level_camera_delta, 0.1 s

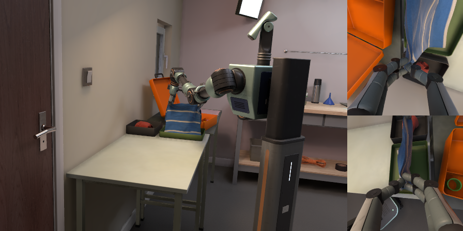R 189 322 2079, -56 82 -7, 11 16 98, 0, tips 0 -8 143, 12 2 146, -12 4 144. L -3 322 2113, -14 89 43, -21 40 -89, 0, tips 0 8 145, 12 -1 146, -12 -1 145. Base. Camera 538, 1 19 98, 100 -5 0

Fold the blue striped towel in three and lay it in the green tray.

R504520523508502483500t500527482i500478486m500480489 L504521522511500503501t500470480i500525485m500521487 B500500500
